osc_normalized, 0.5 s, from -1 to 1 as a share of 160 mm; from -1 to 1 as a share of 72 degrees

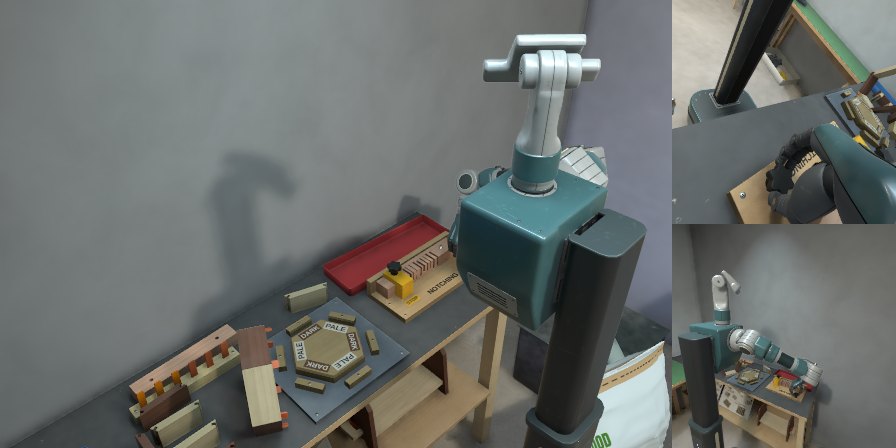R 392 -327 45, -1 0 -100, -48 88 0, 29, tips 14 24 124, 23 69 125, 6 69 125, -10 43 56, -22 42 51. Base. Camera -408 822 1186, 62 -52 -59, -67 -74 -5

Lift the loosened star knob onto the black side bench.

[0.000, 0.000, 0.000, 0.000, 0.000, 0.000, 0.16, -0.002, -0.119, 0.021, -0.002, 0.089, 0.011, -0.002, 0.083, 0.012, 0.000, -0.007, 0.010, 0.002, -0.006, 0.007, 0.000, 0.000, 0.000]
